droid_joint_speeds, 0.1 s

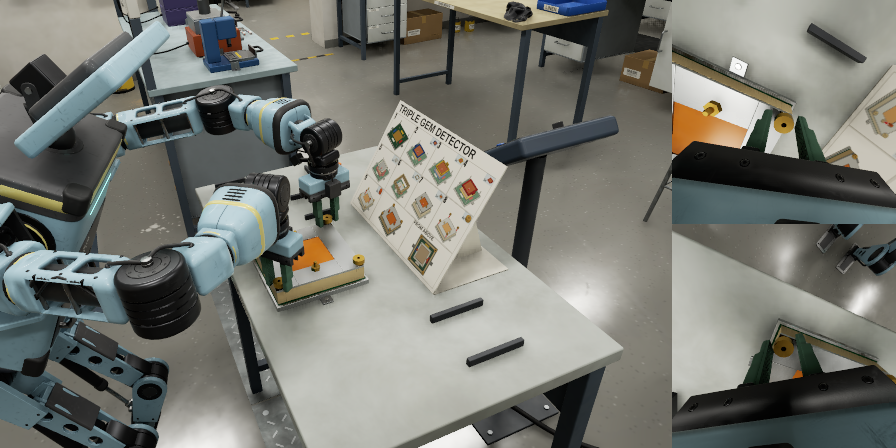R joints 127 34 -96 101 -83 87 -165, 507 -141 64, 0 0 -100, -78 62 0, 33. L joints 126 11 -100 58 -79 87 165, 629 80 64, 0 0 -100, 88 48 0, 33. Torso joints 390. Base. Camera 554 -1004 749, 7 84 -54, 99 -12 -5

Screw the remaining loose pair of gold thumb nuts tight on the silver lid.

[0.00, 0.00, 0.00, 0.00, 0.00, 0.00, 0.00, 0.70, 0.00, 0.00, 0.00, 0.00, 0.00, 0.00, 0.00, 0.70, 0.000, 0.000, 0.000, 0.00]
